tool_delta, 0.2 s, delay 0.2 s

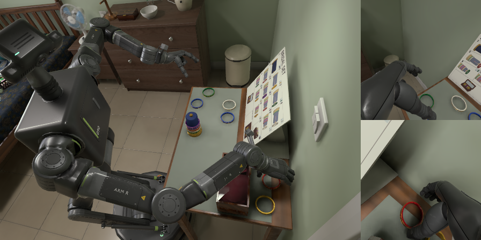R 205 867 393, 1 100 0, 100 -1 -8, 84, tips 15 -3 124, 21 96 125, 4 97 125, -12 96 122, -28 96 107. L -77 712 928, 60 74 -29, -50 7 -86, 94, tips 15 8 124, 23 -101 126, 7 -101 125, -9 -40 66, -21 -39 60. Camera 915, -14 76 63, 98 18 0

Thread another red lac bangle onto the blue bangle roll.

R499500503500500500499t500500500m500500500r500500500l500501500 L500500500t500500500i500501500m500500500r500500500l500500500
